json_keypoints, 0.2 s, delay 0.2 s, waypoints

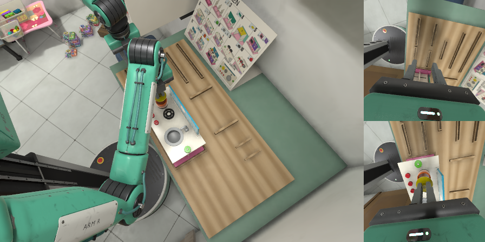R 419 -13 1021, 0 0 -100, 100 -7 0, 10. L 421 187 1019, 0 0 -100, 100 -8 0, 40. Base. Camera 321 -348 1620, 16 32 -93, 81 -58 -6
{"right": {"points": [419.2, -12.9, 1141.3, 404.0, -12.3, 1021.3, 434.1, -14.6, 1021.3]}, "left": {"points": [420.9, 186.9, 1139.1, 451.1, 184.4, 1019.2, 391.6, 188.9, 1019.0]}, "base": [0.0, 0.0, 0.000]}

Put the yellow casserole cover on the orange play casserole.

{"right": {"points": [418.0, -10.9, 1120.6, 408.2, -10.0, 1000.5, 428.2, -11.5, 1000.6]}, "left": {"points": [420.9, 184.5, 1139.2, 451.1, 183.2, 1019.3, 391.6, 187.7, 1019.1]}, "base": [0.5, 0.3, 0.001]}
